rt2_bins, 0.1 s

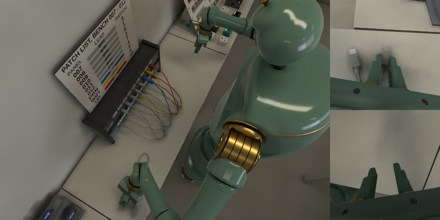R 376 -298 156, 16 8 -98, 42 -91 0, 33. L 335 550 25, 13 71 -69, 98 -20 -2, 14. Base. Camera 165 437 998, 21 -35 -91, -88 -47 -2

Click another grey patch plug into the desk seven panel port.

0 128 128 128 128 128 128 179 135 122 132 130 130 112 255 128 128 128
